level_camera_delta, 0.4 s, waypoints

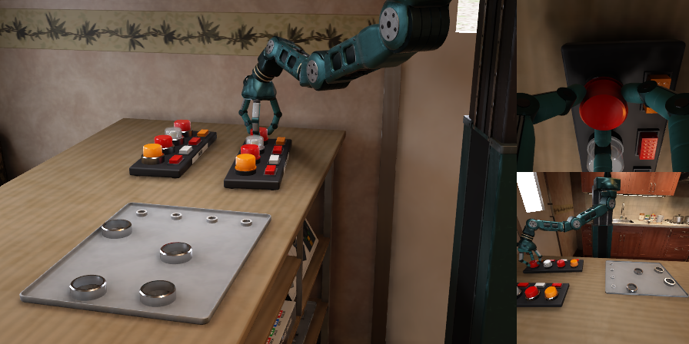R -2 502 1896, -2 100 0, 78 1 -63, 42, tips 0 -28 152, 26 15 152, -27 15 152. Base. Camera 1405, 0 31 95, 100 1 0

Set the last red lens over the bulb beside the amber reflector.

R500499500500500500509t500494500i504503500m495503500 B500500500
